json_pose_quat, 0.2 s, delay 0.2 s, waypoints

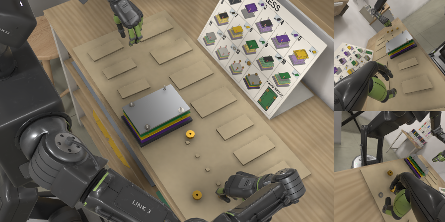R 418 -372 44, 0 0 -100, -50 86 0, 12, tips 17 28 106, 17 66 108, 6 44 74, -10 41 66, -21 39 60. L 438 266 129, 0 0 -100, -25 97 0, 30, tips 15 -25 125, 24 -69 126, 6 -70 126, -10 -40 66, -21 -39 60. Base. Camera 3 -709 1191, 30 50 -81, 85 -52 0
{"right": {"position": [0.418, -0.372, 0.044], "rotation": [0.001, 0.262, -0.965, -0.002], "gripper": 0.012, "thumb": [0.017, 0.028, 0.106], "index": [0.017, 0.066, 0.108], "middle": [0.006, 0.044, 0.074], "ring": [-0.010, 0.041, 0.066], "little": [-0.021, 0.039, 0.060]}, "left": {"position": [0.438, 0.266, 0.129], "rotation": [0.001, -0.128, 0.992, -0.002], "gripper": 0.030, "thumb": [0.015, -0.025, 0.125], "index": [0.024, -0.069, 0.126], "middle": [0.006, -0.070, 0.126], "ring": [-0.010, -0.040, 0.066], "little": [-0.021, -0.039, 0.060]}, "base": [0.000, 0.000, 0.000]}

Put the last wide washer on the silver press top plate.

{"right": {"position": [0.412, -0.372, 0.025], "gripper": 0.013, "little": [-0.021, 0.039, 0.059]}, "left": {"position": [0.438, 0.267, 0.129], "rotation": [0.001, -0.127, 0.992, -0.004], "gripper": 0.029, "thumb": [0.015, -0.025, 0.124]}}
